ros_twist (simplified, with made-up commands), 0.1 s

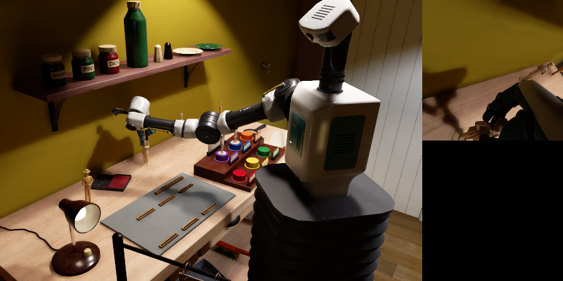R 485 -641 997, 0 1 -100, -23 -97 -1, 16, tips 15 29 124, 24 59 125, 7 60 125, -10 40 66, -22 39 59. Base. Camera 503 857 1684, -19 -89 -42, -98 20 2

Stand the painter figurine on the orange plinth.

twist: {linear: {x: 0.000, y: 0.000, z: 0.000}, angular: {x: 0.00, y: 0.00, z: 0.00}}
gripper: {position: 0.008}
thumb: {thumb_x: 0.000, thumb_y: 0.010, thumb_z: 0.000}
index: {index_x: 0.000, index_y: -0.012, index_z: 0.000}
middle: {middle_x: 0.000, middle_y: -0.015, middle_z: 0.000}
ring: {ring_x: 0.000, ring_y: 0.000, ring_z: 0.000}
little: {little_x: 0.000, little_y: 0.000, little_z: 0.000}
cmd_vel: {linear: {x: 0.000, y: 0.000}, angular: {z: 0.00}}
